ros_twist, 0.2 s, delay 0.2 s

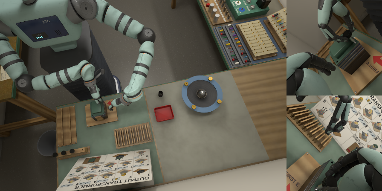R 351 156 145, -2 -1 -100, 100 0 -2, 17, tips 13 24 104, 20 52 105, 5 55 105. L 432 265 161, 0 0 -100, -1 100 0, 77, tips 13 6 104, 18 -84 106, 3 -85 105. Base. Camera 780 392 1097, -38 1 -93, 20 98 -7

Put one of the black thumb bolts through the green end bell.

right_twist: {linear: {x: 0.000, y: 0.001, z: -0.005}, angular: {x: 0.00, y: 0.00, z: 0.00}}
right_gripper: {position: 0.001}
right_thumb: {thumb_x: 0.000, thumb_y: 0.000, thumb_z: 0.000}
right_index: {index_x: 0.000, index_y: 0.000, index_z: 0.000}
right_middle: {middle_x: 0.000, middle_y: 0.000, middle_z: 0.000}
left_twist: {linear: {x: 0.000, y: 0.000, z: 0.000}, angular: {x: 0.00, y: 0.00, z: 0.00}}
left_gripper: {position: 0.077}
left_thumb: {thumb_x: 0.000, thumb_y: 0.000, thumb_z: 0.000}
left_index: {index_x: 0.000, index_y: 0.000, index_z: 0.000}
left_middle: {middle_x: 0.000, middle_y: 0.000, middle_z: 0.000}
cmd_vel: {linear: {x: 0.000, y: 0.000}, angular: {z: 0.00}}
